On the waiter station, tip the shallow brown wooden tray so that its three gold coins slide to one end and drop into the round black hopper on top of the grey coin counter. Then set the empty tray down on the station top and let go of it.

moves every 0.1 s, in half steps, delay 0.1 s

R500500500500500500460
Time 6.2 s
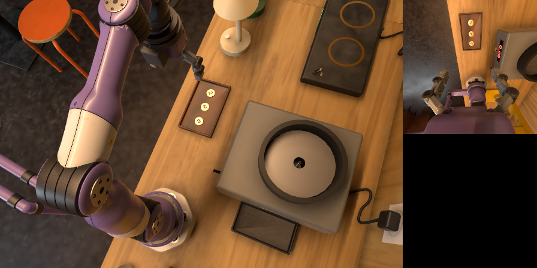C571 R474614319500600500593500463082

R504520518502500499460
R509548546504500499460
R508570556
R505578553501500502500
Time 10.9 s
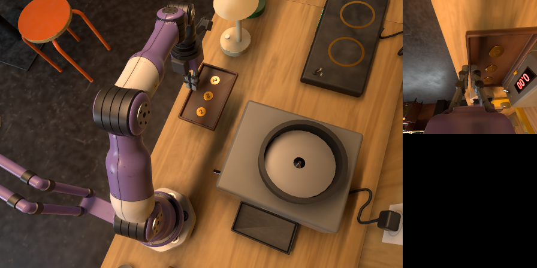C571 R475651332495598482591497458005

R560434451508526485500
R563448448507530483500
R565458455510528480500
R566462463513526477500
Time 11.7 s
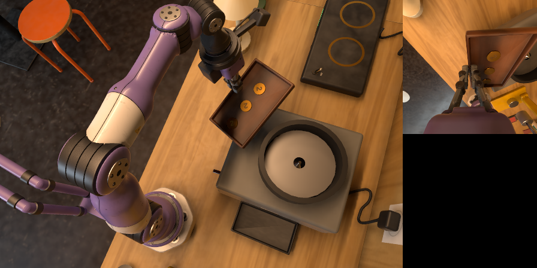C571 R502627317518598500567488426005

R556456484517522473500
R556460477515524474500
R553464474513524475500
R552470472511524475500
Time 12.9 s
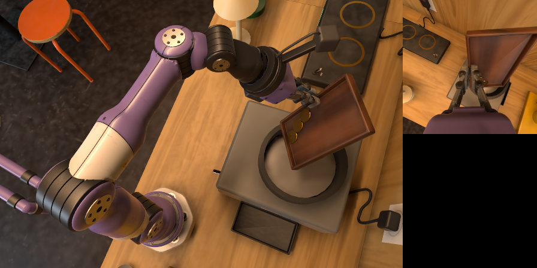C571 R532610299567574499512488401005

R520508472506524473500
R517510475505522471500
R515508480505518469500
R512504485504514467500
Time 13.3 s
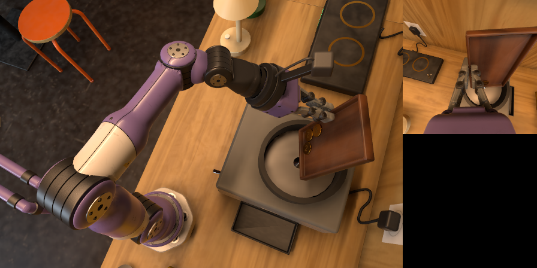C571 R538611292581557487488494401005

R508502491501506466500
R501500496499500466500
R494500500495494466500
R489500504493490466500
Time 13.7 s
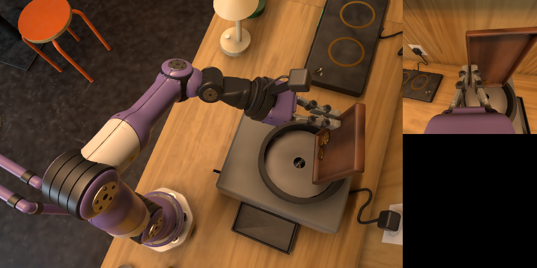C571 R539612290592535483482500402005

R485496505496488468500
R482492504496486470500
R484492503496486476500
R488494502498490486500
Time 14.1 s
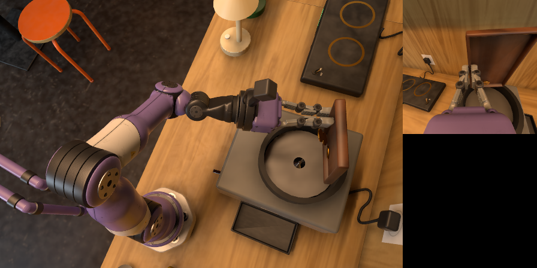C571 R536611291599510491491500400005

R494496502500496494500
hold
hold
hold
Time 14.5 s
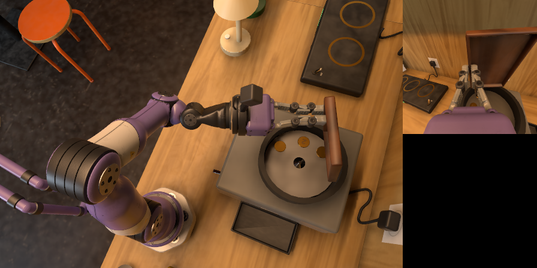C571 R534610291600503496496500400005

hold
hold
R503500503500504506500
R506500506501508515500
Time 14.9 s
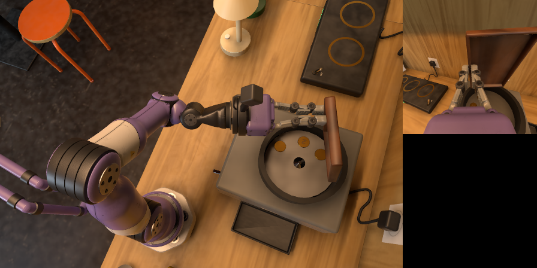C571 R535610291600503495495500400005

R508500512504510524500
R507500521504508530500
R501498529501500534500
R495498537501494534500
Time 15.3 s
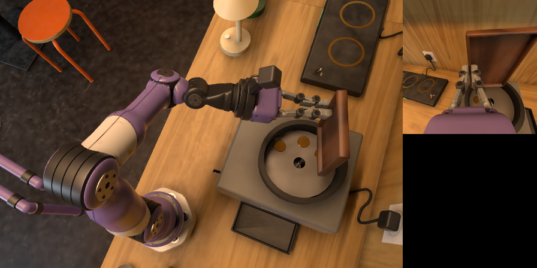C571 R536610295597523489489500401005

R491498543501490534500
R488498546498484532500
R483500545497480528500
R480502547496478527500
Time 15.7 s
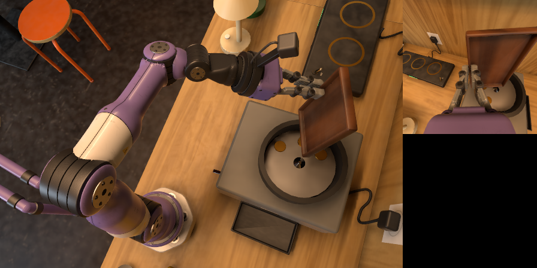C571 R534610304588547497498497400005

R476504548496476527500
R473504547494474525500
R469504546493474523500
R466506545492474521500
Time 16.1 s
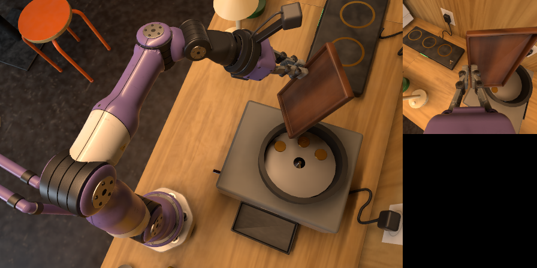C571 R528610315577564510518495402005

R464510545492472521500
R464512544492472521500
R461514540492472521500
R456516540492472520500
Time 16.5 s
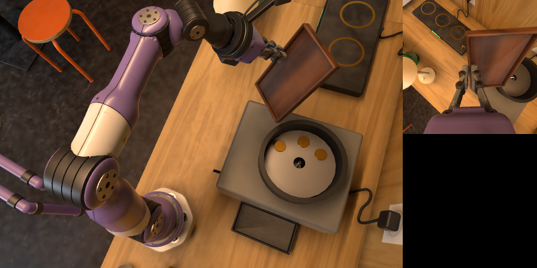C571 R520613324562576521539493408005

R455520536490472520500
R454524534488472521500
R451528531487474519500
R451530529487474519500
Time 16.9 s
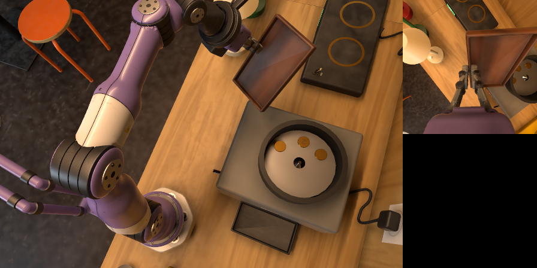C571 R509617332544586525558493419005

R449534525485474520500
R448538521484476520500
R447542518482476521500
R448546515482478521500
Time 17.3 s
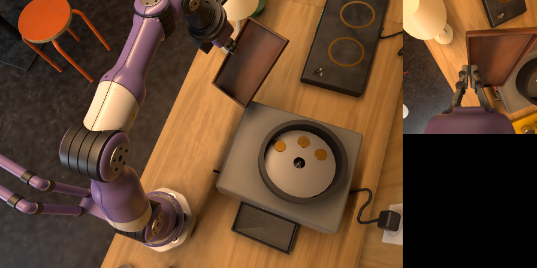C571 R498625338527594521574494433005

R449554511479480520500
R449558506477480520500
R449564500477480518500
R450568495477482518500
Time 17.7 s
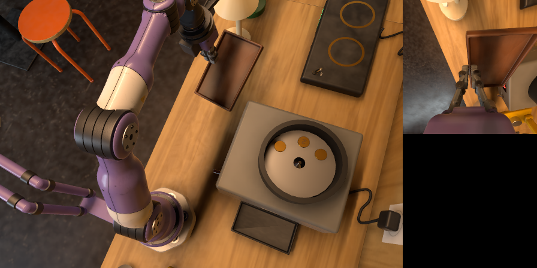C571 R486637339510599507585496447005

R451574491475484519500
R451580487472486518500
R452586482474488517500
R456586481476490516500
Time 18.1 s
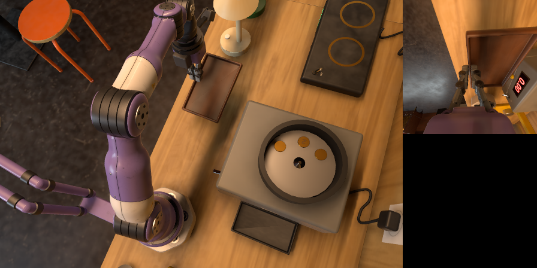C571 R475654337497599487591497458005

R470570485483492512500
R482552491492496507500
R492540494497500503500
R497532499498500501500
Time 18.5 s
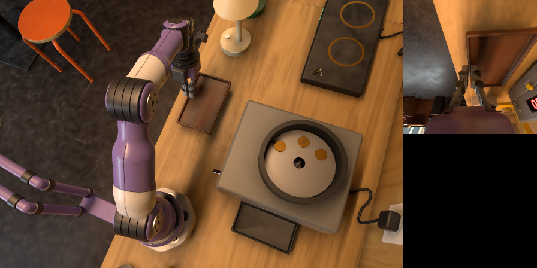C571 R469668334490597476593500463005

R500522500
R500516500
R500508500
R500504500
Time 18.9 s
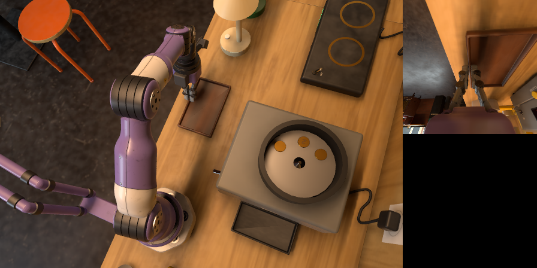C571 R469673334490596476593500463005

hold
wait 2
R501500502500500500531
hold
hold
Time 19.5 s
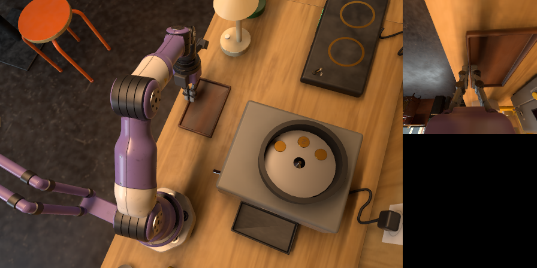C571 R469674334490597476593500463005

hold
hold
hold
R499488498
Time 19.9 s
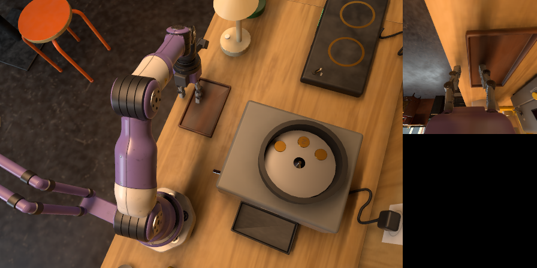C571 R469674334490596476593500463037

R499470498
R500448500502500499500
R503426501504500499500
R504416499508500497500
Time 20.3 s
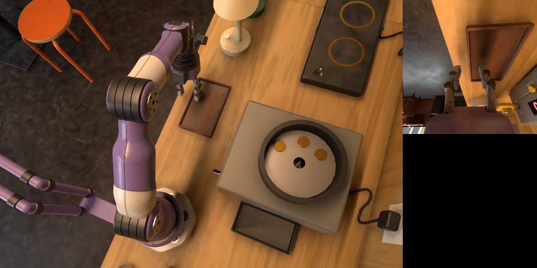C571 R469669334490597476593500463037

R503414495509500495500
R502426493509498495500
R501444496508498497500
R501466496504500499500
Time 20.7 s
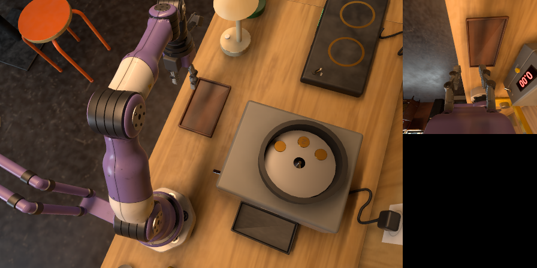C571 R470649333494598483593500464037

hold
hold
R500500500500500500500
hold
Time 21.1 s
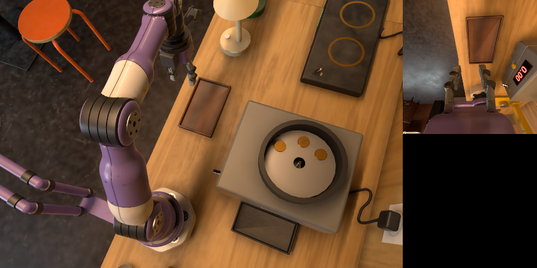C571 R470645333494599485593500464037

hold
hold
hold
hold
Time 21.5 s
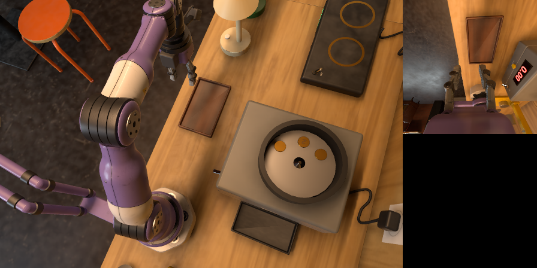C571 R470645333494599485593500464037

hold
hold
hold
hold
